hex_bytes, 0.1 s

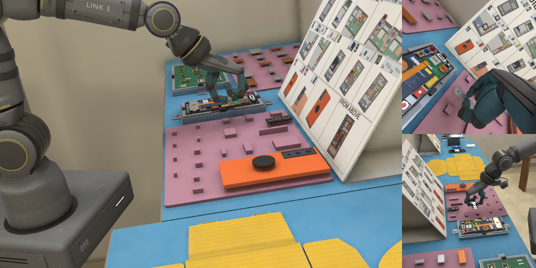R 17 304 850, 1 100 0, 100 -1 7, 1, tips 15 29 90, 15 49 92, 5 36 59. Base. Camera 352, -6 39 92, 99 14 0

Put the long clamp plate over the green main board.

8D883682E800800800FFF800800800800800800800800800800800800
